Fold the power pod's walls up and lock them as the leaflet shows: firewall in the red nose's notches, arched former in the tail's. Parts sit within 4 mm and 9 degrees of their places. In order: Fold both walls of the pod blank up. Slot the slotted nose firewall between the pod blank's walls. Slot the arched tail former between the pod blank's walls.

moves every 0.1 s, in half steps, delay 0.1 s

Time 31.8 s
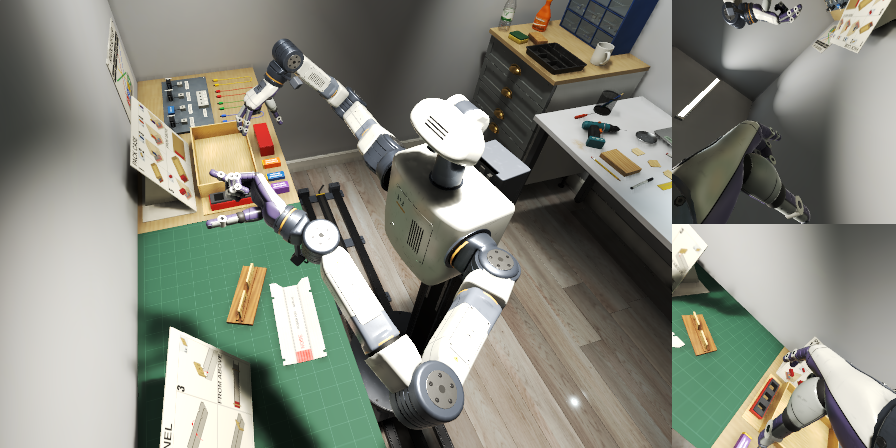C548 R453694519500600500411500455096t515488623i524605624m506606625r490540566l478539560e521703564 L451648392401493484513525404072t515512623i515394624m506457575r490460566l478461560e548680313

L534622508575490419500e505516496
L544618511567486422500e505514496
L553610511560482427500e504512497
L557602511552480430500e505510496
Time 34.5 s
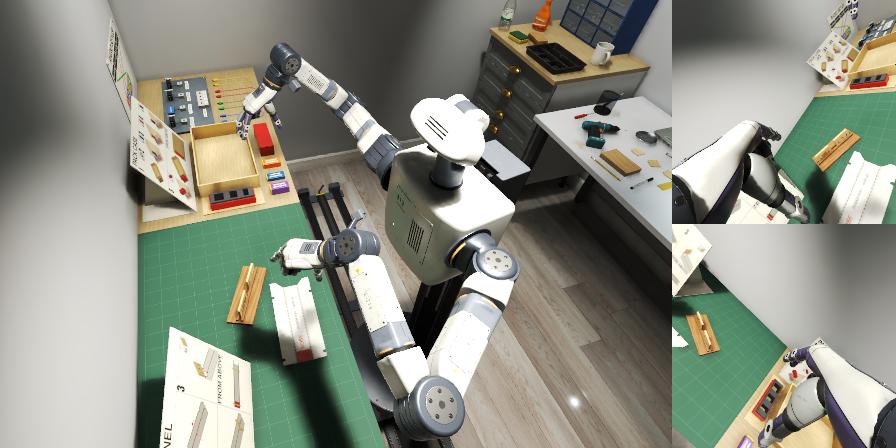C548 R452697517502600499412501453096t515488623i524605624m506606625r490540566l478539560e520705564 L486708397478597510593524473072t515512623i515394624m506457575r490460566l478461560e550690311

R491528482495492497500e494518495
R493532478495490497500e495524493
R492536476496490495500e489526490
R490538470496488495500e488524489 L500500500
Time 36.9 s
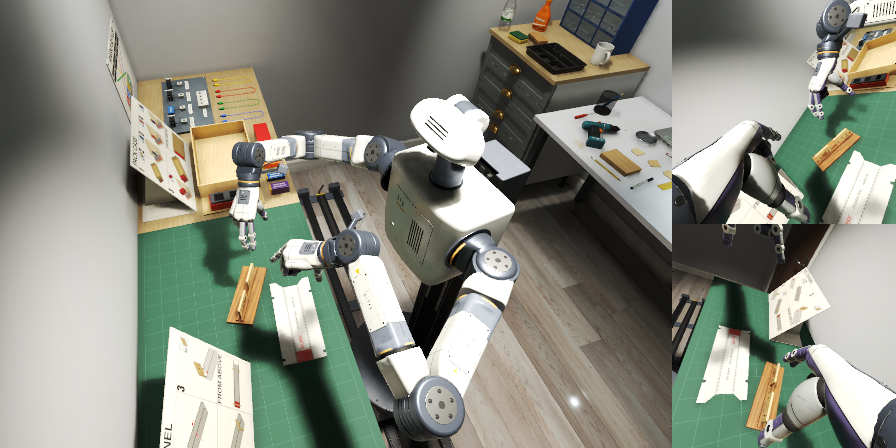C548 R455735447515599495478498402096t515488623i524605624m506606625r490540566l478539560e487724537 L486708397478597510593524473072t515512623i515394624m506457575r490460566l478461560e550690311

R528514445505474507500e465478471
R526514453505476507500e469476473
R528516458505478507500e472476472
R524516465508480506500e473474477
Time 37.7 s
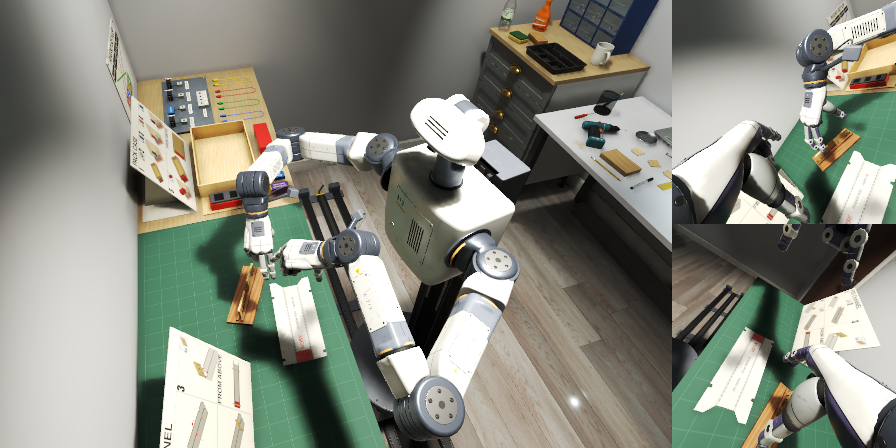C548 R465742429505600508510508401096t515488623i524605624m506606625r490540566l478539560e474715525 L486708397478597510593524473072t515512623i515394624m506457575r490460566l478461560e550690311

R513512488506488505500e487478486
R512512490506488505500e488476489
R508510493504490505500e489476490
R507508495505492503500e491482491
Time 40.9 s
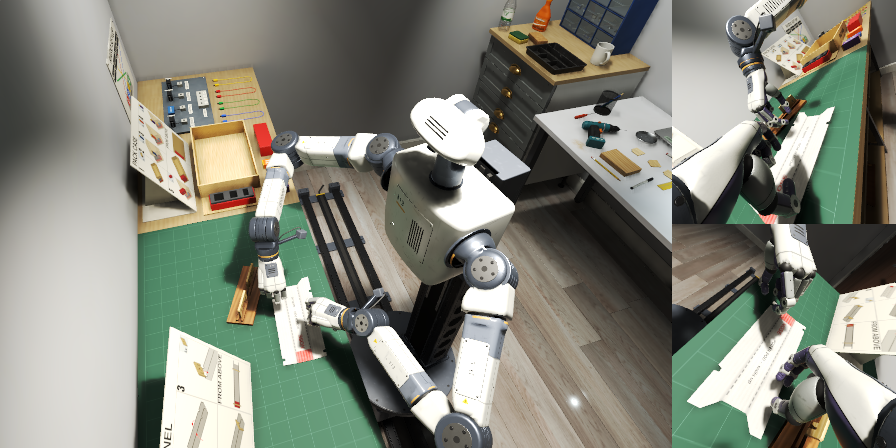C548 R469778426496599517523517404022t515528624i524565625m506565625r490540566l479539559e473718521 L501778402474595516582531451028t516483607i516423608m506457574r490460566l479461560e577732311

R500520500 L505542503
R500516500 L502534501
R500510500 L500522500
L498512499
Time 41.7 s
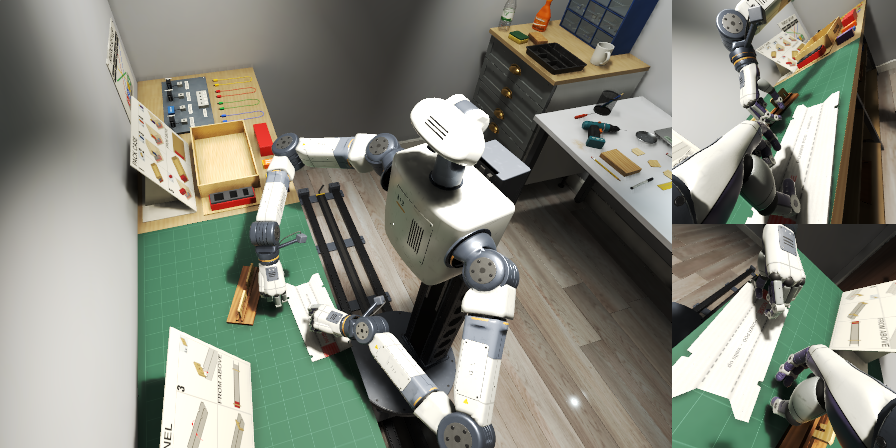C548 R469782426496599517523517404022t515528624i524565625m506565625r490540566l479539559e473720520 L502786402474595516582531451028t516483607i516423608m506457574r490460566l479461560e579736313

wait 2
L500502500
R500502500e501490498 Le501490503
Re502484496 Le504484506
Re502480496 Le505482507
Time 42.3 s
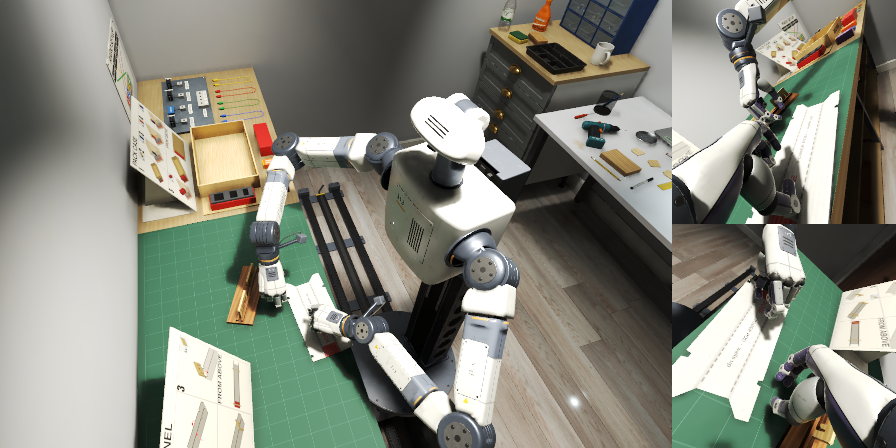C548 R469782426496599517523517404022t515528624i524565625m506565625r490540566l479539559e474719520 L502786402474595516582531451028t516483607i516423608m506457574r490460566l479461560e579736313

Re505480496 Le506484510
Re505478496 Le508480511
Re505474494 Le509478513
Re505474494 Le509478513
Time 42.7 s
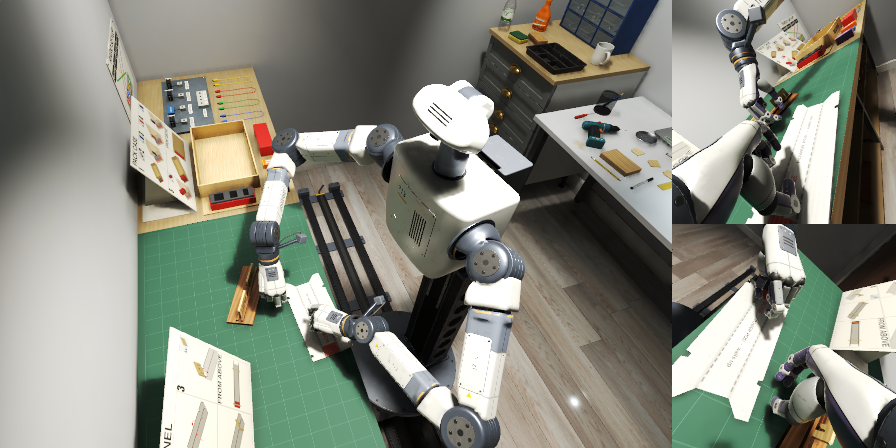C548 R469782426496598517523517404022t515528624i524565625m506565625r490540566l479539559e474715519 L502786402474595516582531451028t516483607i516423608m506457574r490460566l479461560e580732315

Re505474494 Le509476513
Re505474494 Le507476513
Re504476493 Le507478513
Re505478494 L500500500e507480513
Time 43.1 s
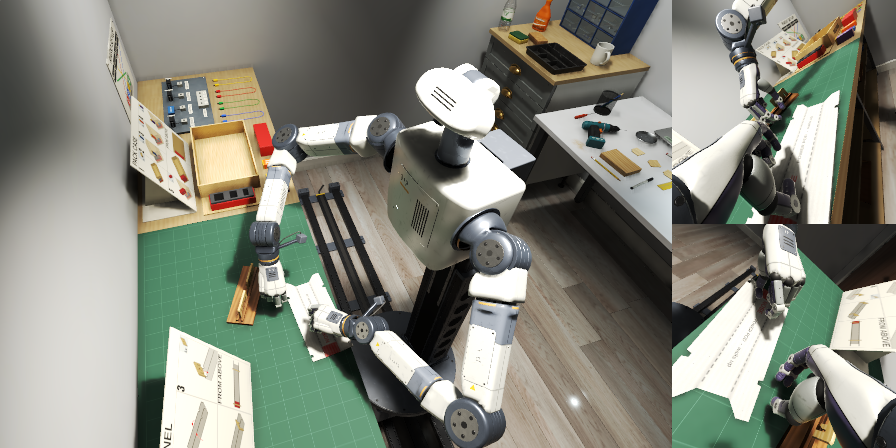C548 R469782426496598517523517404022t515528624i524565625m506565625r490540566l479539559e475709518 L502786402474595516582531451028t516483607i516423608m506457574r490460566l479461560e582727317

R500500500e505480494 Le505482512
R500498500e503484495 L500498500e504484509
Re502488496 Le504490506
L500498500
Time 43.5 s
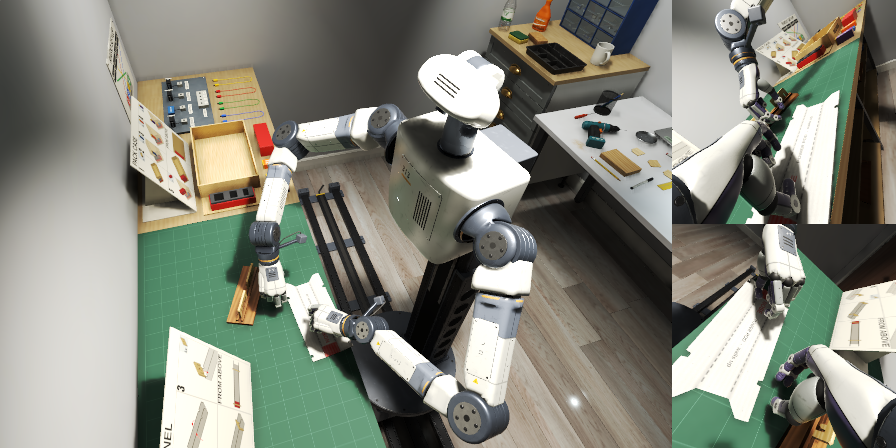C548 R469782426496598517523517404022t515528624i524565625m506565625r490540566l479539559e476705517 L502786402474595516582531451028t516483607i516423608m506457574r490460566l479461560e583723320

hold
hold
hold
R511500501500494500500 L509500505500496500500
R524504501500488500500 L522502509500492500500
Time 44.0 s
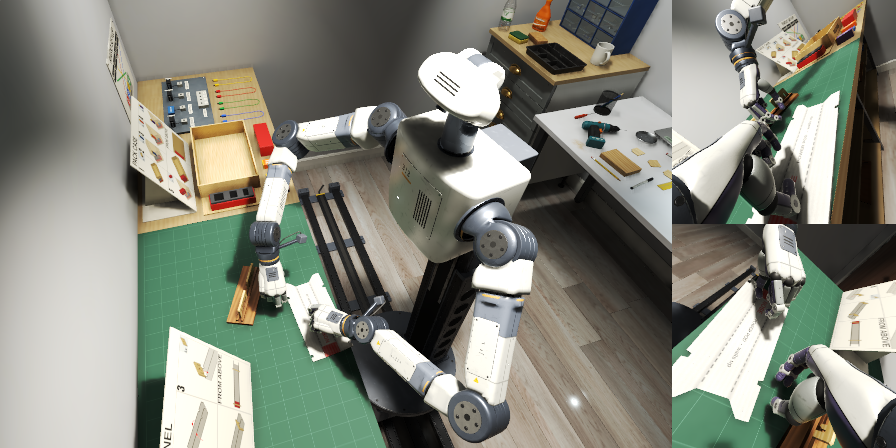C548 R469782426496598517523517404022t515528624i524565625m506565625r490540566l479539559e476705516 L502786402474595516582531451028t516483607i516423608m506457574r490460566l479461560e583723320

R543508504500482500500 L538502517500486500500
R552510504500478500500 L551504524499482502500
R546514506500480500500 L554504526499482502500
R532520503500486500500 L549506523500484500500e553524532
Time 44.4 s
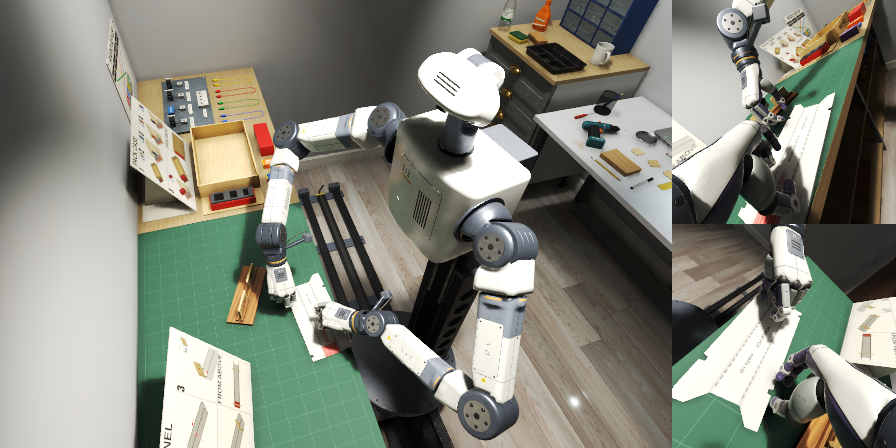C548 R476783426494599516534517407022t515528624i524565625m506565625r490540566l479539559e477706517 L509786405472595514585531458028t516483607i516423608m506457574r490460566l479461560e592728324

R517524502 L528510512500488500500e532514521
R504526500 L511516505
R500518500 L502512501
L500504500
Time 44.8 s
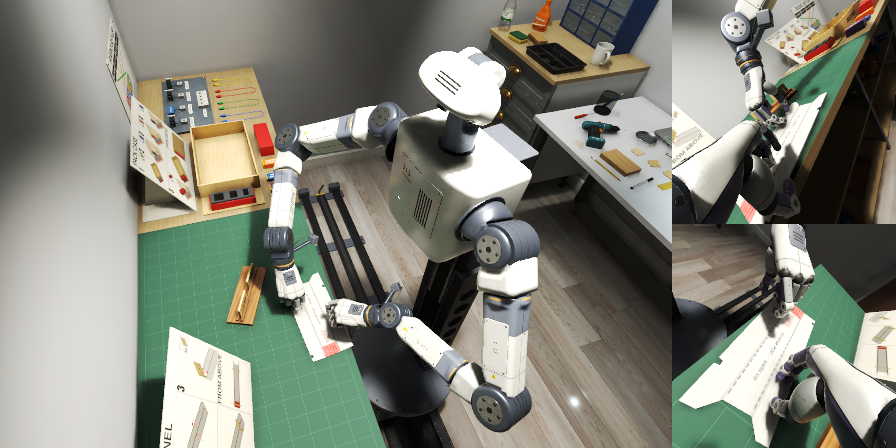C548 R480788427493599516540517410022t515528624i524565625m506565625r490540566l479539559e478708516 L516789408471595511589531466028t516483607i516423608m506457574r490460566l479461560e600732329

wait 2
Ri500502501
Ri500503501
L498502499
R496510503 L494508499
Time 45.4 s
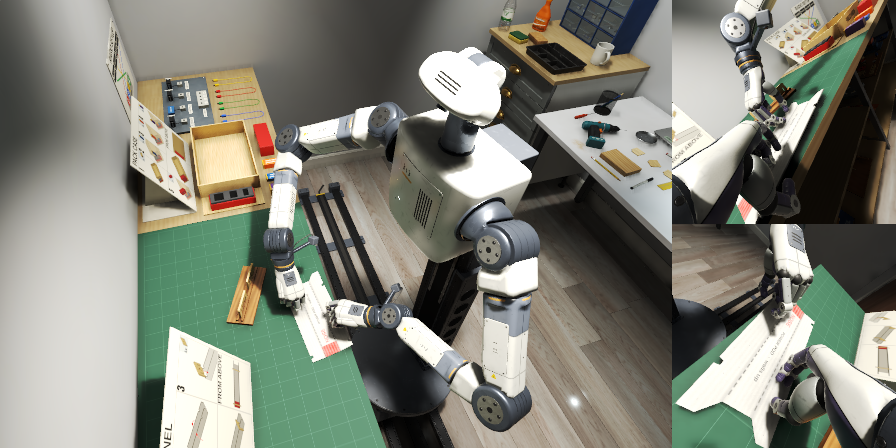C548 R481788426493599515540517410021t515528624i523564625m506565625r490540566l479539559e478708516 L516789408471595511589531465028t516483607i516423608m506457574r490460566l479461560e600732329

R496514503i500504501 L490514497
R496514503 L483512494
L477508488
Ri501506502 L472502488
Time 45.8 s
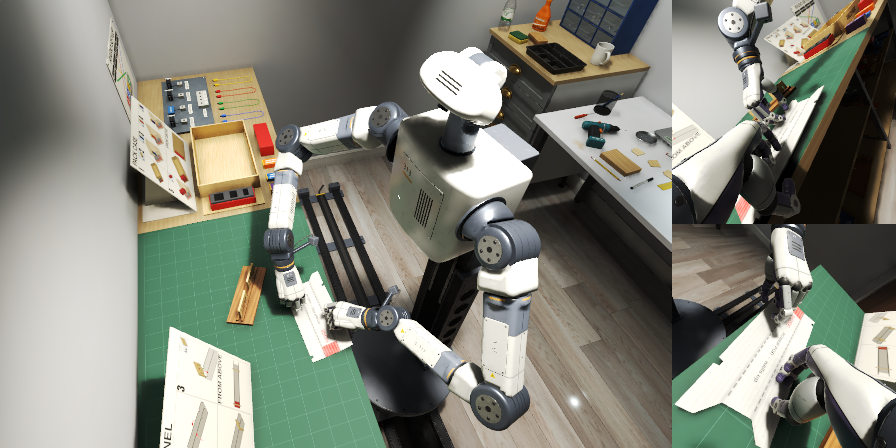C548 R481788426493599515540516410020t515528624i523563624m506564625r490540566l479539559e478708516 L514791407471595511589531465028t516483607i516423608m506457574r490460566l479461560e599732330

Ri501507502m501502501 L474500489499500497500t500497500i500503500
L481502493495500488500t500496499i500504499m500500499r500500499l500500499
Ri501508503 L491506495491500478500t500491498i501508497m500500497r500500497l500500497
Ri501509503 L494508499488500471500t501486496i502513495
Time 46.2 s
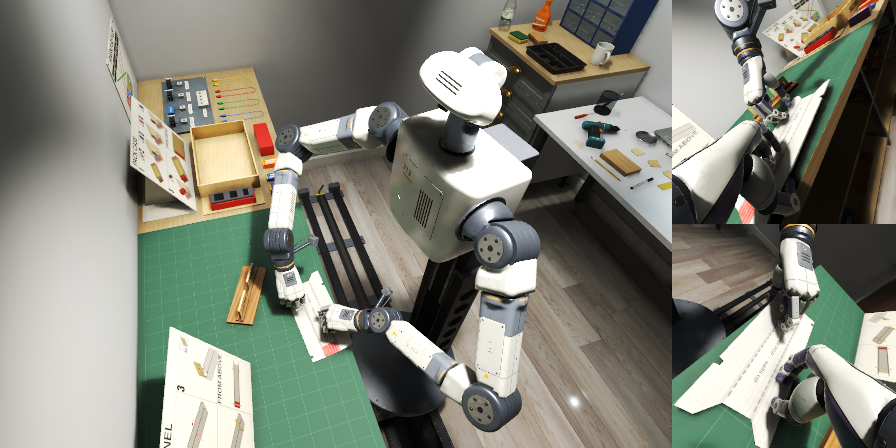C548 R481788426493599515540516410020t515528624i524563624m507564625r490540566l479539559e478708516 L510792405476597509590526465024t516481606i517427607m506457574r490460566l479461559e594732328

L492508498487500469500t501487496m500500497r500500497l501499497
R495514504503500499500i501510502m500502501 L492508498489500469500t501490498i501506499m500500497r500500497
L493508496488500467500t500490498i501506501m500500497l501499498e431484498
Ri501511502 L493504496488500467500t499490497m500500497r500500497l500500498
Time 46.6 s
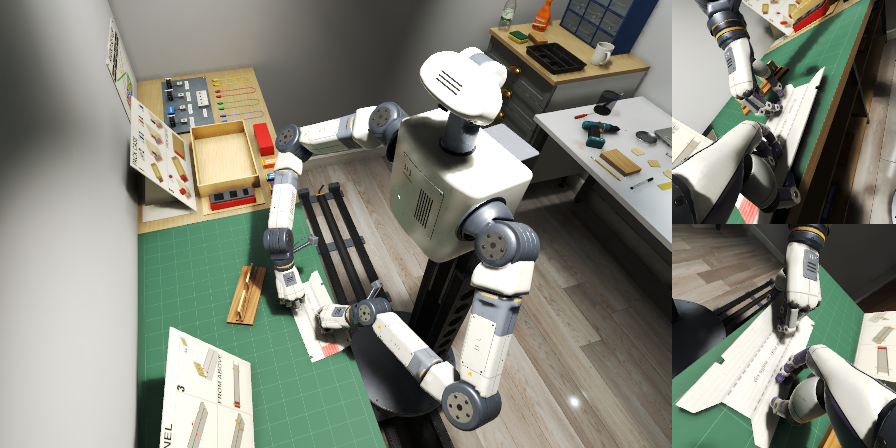C548 R480788426493599515540516410021t515528624i523563625m507565625r490540566l479539559e478708515 L510793404495600502593505464014t519474606i518435603m506457569r491460561l479460556e582729328

Ri501511502 L491502495486502466500i500505502m500500497l500500498
Ri501512502m499502501 L493500496486502466500t498491497i500503503m500500497r499500497l500500498
L491500495486502466500t498493498i500501504m500500497l500499498
L491502495487502464500t498495498i499499504r500499498
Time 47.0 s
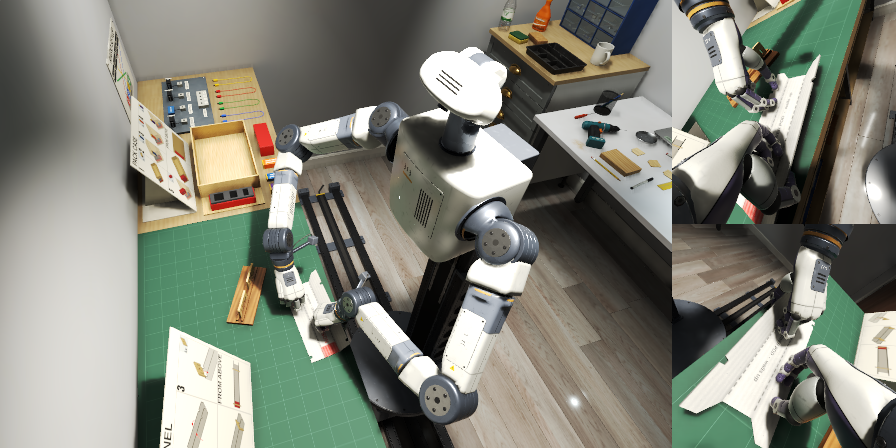C548 R480788426493599515540516410021t515528624i523563625m506566625r490540566l479539559e478708516 L509792404516599494592483465013t520474607i519437602m506457566r490460558l479460553e570727329

Ri502512502 L491498495489502469500t498496497i499498504m500499499r500499499
Ri502513502 L488480496495500488500t498498498i499496505m500500502r500500501l500500501
L482464495503500508500t497502498i498492505m500500506r500500504l500500503
L474456494509500522500t497505500i498491504m500500506r500501508l501503505
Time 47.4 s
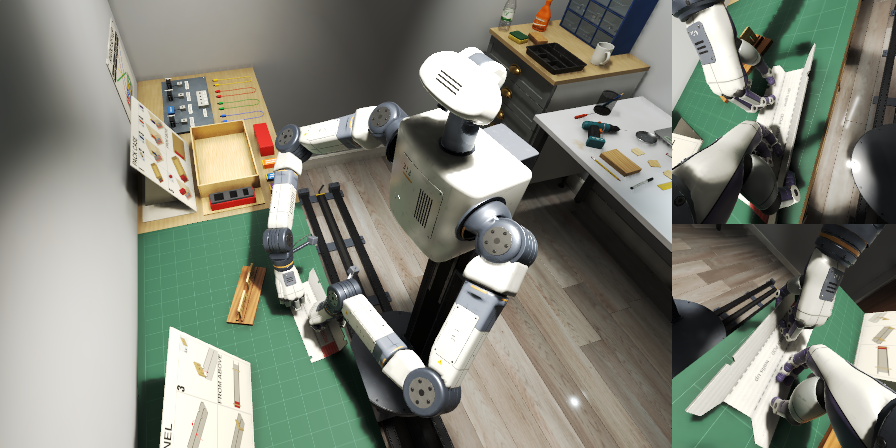C548 R480788426493599514540516410022t515528624i523564625m506566625r490540566l479539559e478708516 L508789403528595489589470466013t519474608i518435605m506456566r490459558l478459553e561725331

Ri502513503 L469458491511502526500t498504499m500500506l501502506
Rm501501501 L468464488511500526500t498505500i499496500m500500505l500501504e522486475
L468470488510500528500t498504499i500496500r500500502
Ri502513502 L470476489510500528500t497503498
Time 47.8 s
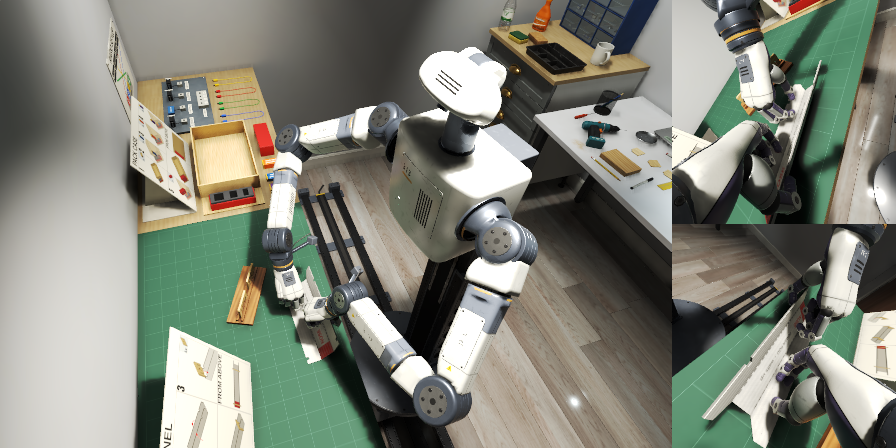C548 R480788426493599514540516410022t515528624i523565626m506566626r490540566l479539559e478708516 L502781402510599496593490464025t518482608i516427608m506457573r490460565l479461559e566723327

L471480487510500528500t496502498i500498500
L474484489511500526500t496501498
Ri503513502 L479488489511500526500t497501498
L484490492510500528500
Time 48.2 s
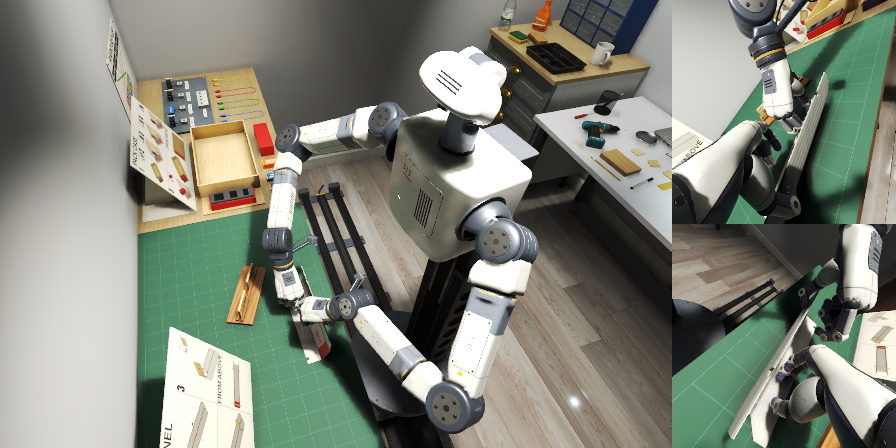C548 R480788426493599514540516410022t515528624i523565625m507566626r490540566l479539559e478708516 L496777401490599504593510464029t516484607i516424608m506457574r490460566l478461559e572722324

L491494495510500525500t498500498
Rm499500500 L505500503507500517500
L521506511
L534510517t499500498
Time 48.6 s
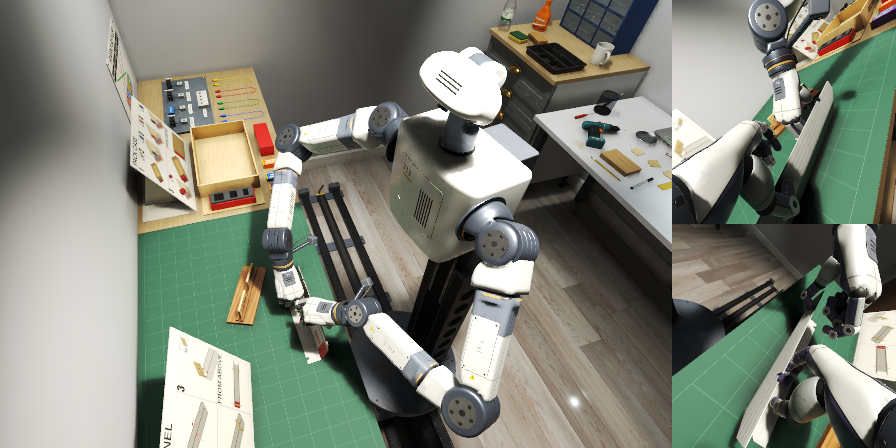C548 R480788426493599514540516410022t515528624i524565625m506566626r490540566l479539559e478708516 L496776401476597509590526465028t515483607i516424608m506457574r490460566l478461559e580725323

L542508519
Rm501500500 L546496524e525508504
R503514504 L540482527501498498500
R503506504 L519480530501484494500t501501499
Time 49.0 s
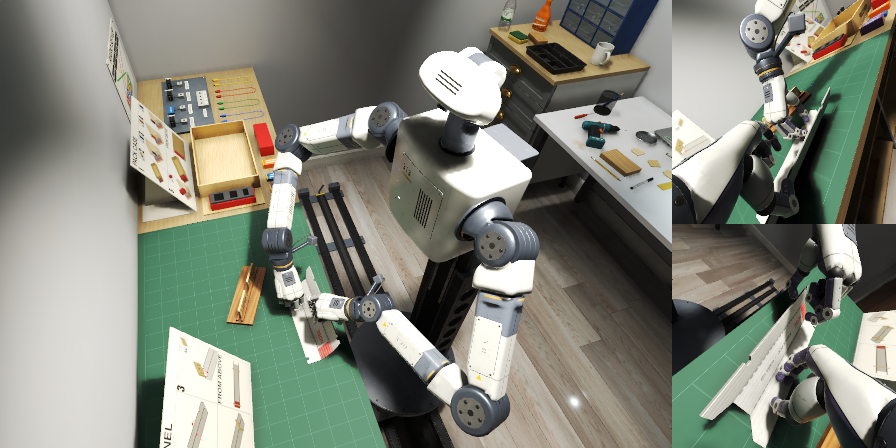C548 R480788426493599514540516410022t515528624i524565625m506566626r490540566l479539559e478708516 L504776405475597509590526465027t514482606i516424608m506457574r490460566l478461559e586728325

R503496504 L493488528504468488500t502501500
R503486504 L476494530504452484500
R501478503 L468496531503444481500
R498474504i499496499 L468496533504440479500e453554606
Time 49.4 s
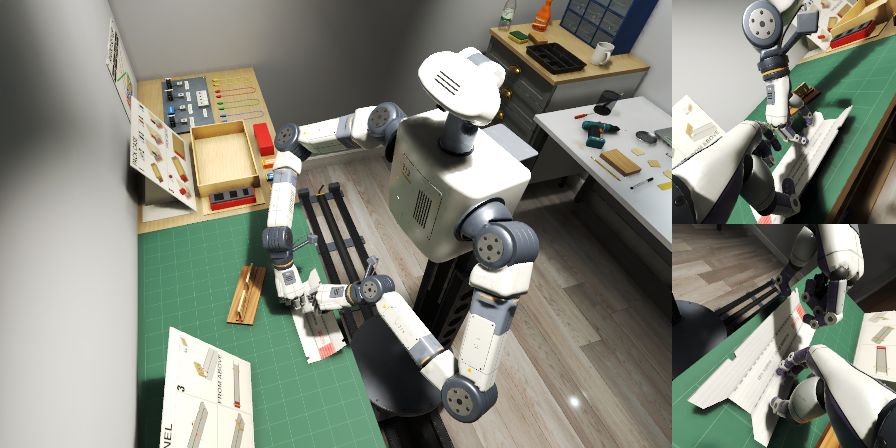C548 R480786426493599515540517410028t515528624i526577627m507566626r490540566l479539559e478707516 L503773411482598506598519489027t516482606i516424608m506457574r490460566l478461559e585735334

R500474509i498489498 L467496530504440479500e450542607
R506480523i498490498 L471498526504448484500e455530596
R513486540i499494499 L475498523503456486500
R516494556 L483500516501468489500
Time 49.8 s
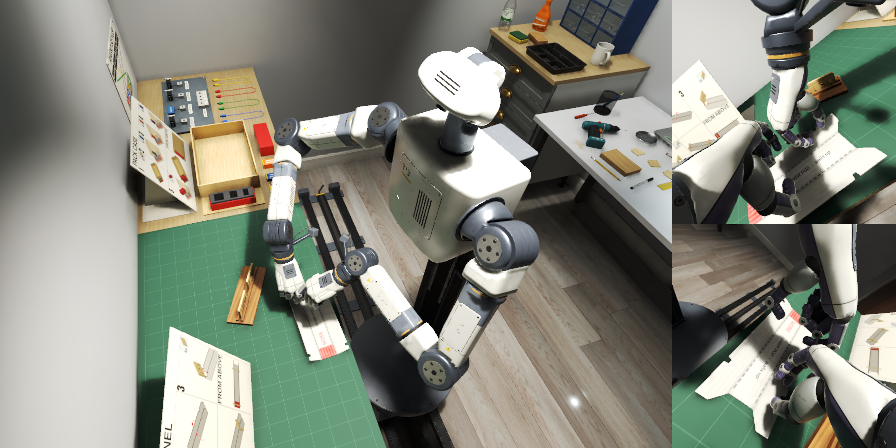C548 R481781430493599516540517410023t515528624i524567625m507566626r490540566l479539559e477704519 L497773416493600504596506528027t516482606i516424608m506457574r490460566l478461559e576744355

R518496561 L489498512502478492500
R516496553 L495500504
R512498538
R505500521
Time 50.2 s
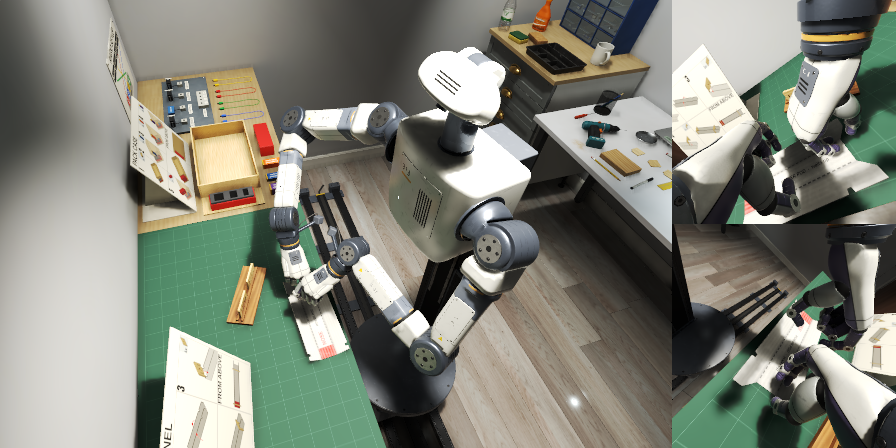C548 R484780441493599515540517410023t515528624i524566625m507566626r490540566l479539559e481700529 L496772418497600505592501540027t516482606i516424608m506457574r490460566l478461559e572746364

hold
R500500500
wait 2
Lt500501502i500497501m500500501
Lt501510509i500487504m499496512r499499505l501500502
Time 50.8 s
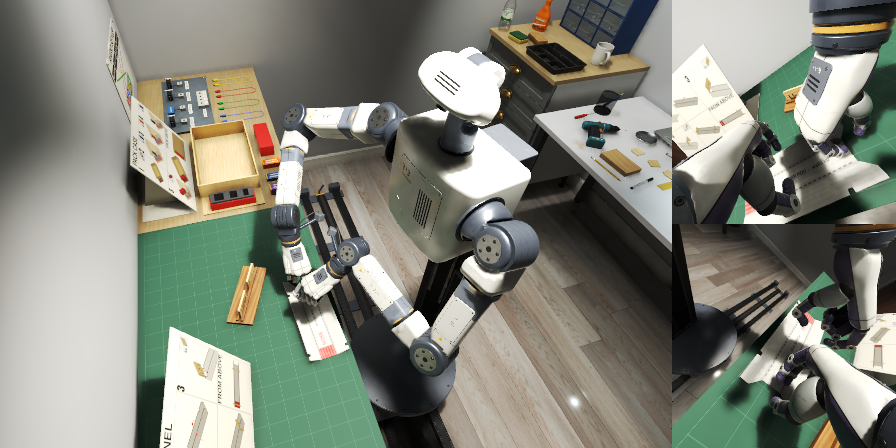C548 R485780442493599516540517410023t515528624i524566625m507566626r490540566l479539559e482699531 L496772418497600505592501540027t516482606i516424608m506457574r490460566l478461559e572746364

Lt501526513i501466505m498473534r498490529l501500517
Lt500539506i504457500m497436537r496456547l497479540
Lt497542491i505464494m499423518r497425535l492437537
Lm500446500r498428509l490418505
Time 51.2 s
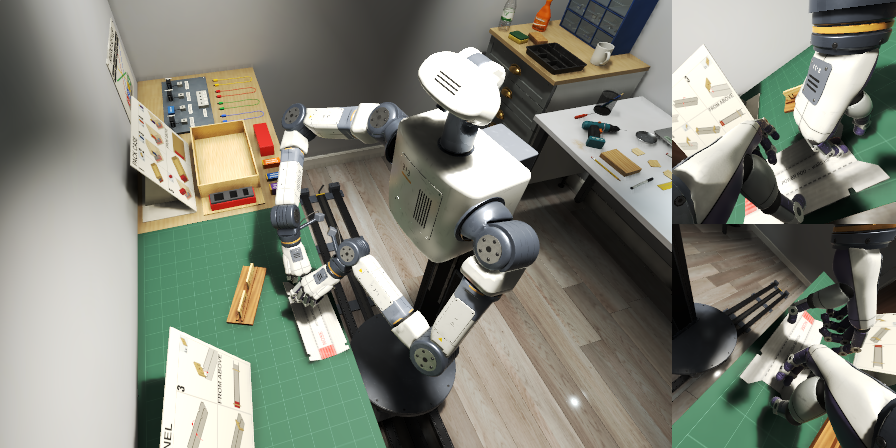C548 R485780442493599516540517410023t515528624i524566625m507566626r490540566l479539559e482699531 L496772418497600505592501540085t517508620i517390614m504428611r488448600l479460582e572746364

Lt499513491i501493497r502458492l491439482
Li500498499m500491496r502484493l499478485
Lt500502497m500495497r501490494l501493492
R500506500500502500500 L498508499t500495505i500505505m500504504r500501503l504503503
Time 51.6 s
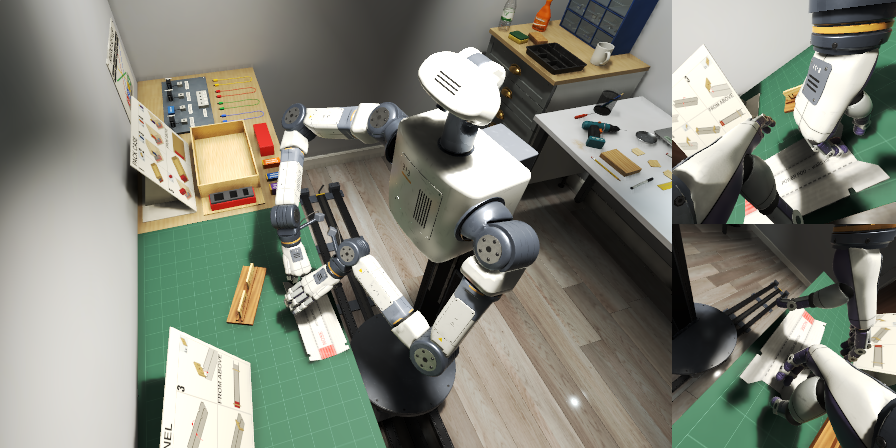C548 R485780442493599516540517410023t515528624i524566625m507566626r490540566l479539559e482699531 L496772418497600505592501540096t515535608i521371607m504373610r488376608l468378587e572746364

R499514497500504500500 L497520496498502499500t500496504i500505504m500505504r500503503l502503504
R500520496500506500500 L496538494498506499500t500496504i500506505m500505504r500505504
R500524496500508500500 L495552493500508500500t500496502i500505504m500504503r500504503l501503503
R502524496 L495560493t500497502m500503503
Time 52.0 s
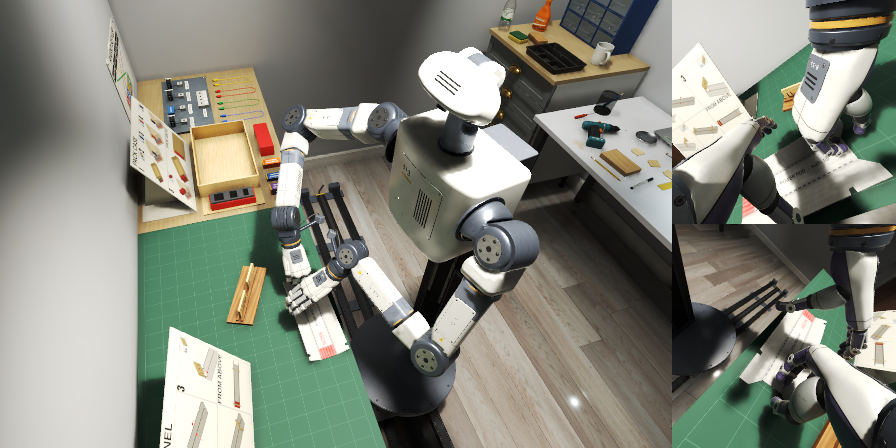C548 R485782442494599516537517409023t515528624i524566625m507566626r490540566l479539559e482700531 L495776418497600504592501538096t515532611i521376612m504376613r488376610l471381590e573746363

R501524498 L497560496500504500500t500497502e509500491
R500522500 L498552499e507500495
R500522500 L498542499t500499501i500503502m500502501e505500498
R500516500 L500528500m500503502r500503502l500501501e506502501
